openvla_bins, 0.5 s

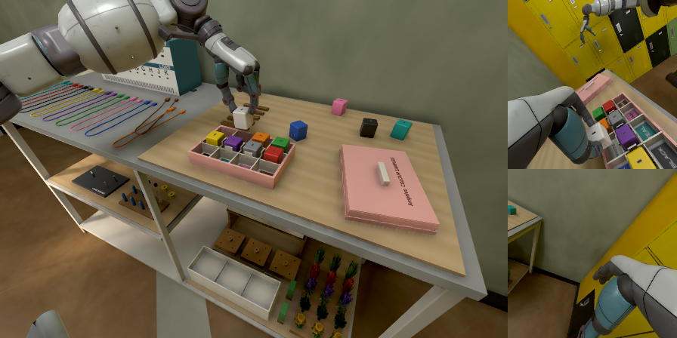R 704 156 18, 0 78 63, 64 -48 59, 119, tips 21 -14 152, 30 130 154, 6 130 155. L -28 -161 596, 12 79 60, -89 -18 41, 20, tips 22 -29 153, 23 -83 155, 9 -56 79. Base. Head 40 39. Camera 381, 0 -78 -63

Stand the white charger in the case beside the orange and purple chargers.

128 128 128 128 128 128 255 128 128 128 128 128 128 128 128 128 124 135 133 127 129 129 11 128 128 128 128 128 128 128 128 128 128 128 128 128 128
